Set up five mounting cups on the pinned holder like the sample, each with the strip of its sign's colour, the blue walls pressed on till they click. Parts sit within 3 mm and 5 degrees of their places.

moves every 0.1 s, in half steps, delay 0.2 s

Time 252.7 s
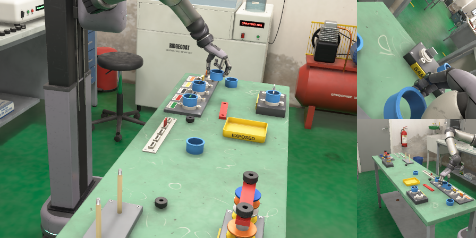C523 R543620641501600500597499475044t513510605i520566605m505566605r492536547e483536593

R464500553
R481498528
hold
hold
hold
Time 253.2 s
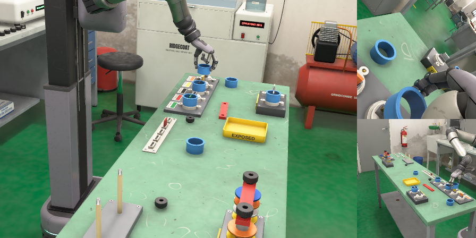C523 R534620655500600500597500475044t513510605i520566605m505566605r492536547e489535601

hold
R502516501
R502534501
R500550500499500497500
R499554502
R499546502
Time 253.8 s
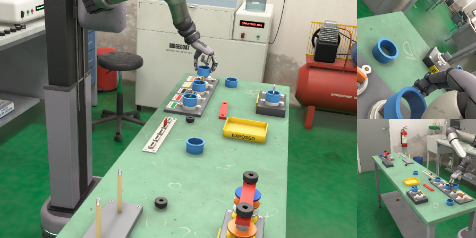C523 R534623655500600500597500475044t513510605i520566605m505566605r492536547e489536601

R499536502
R499522502
hold
hold
hold
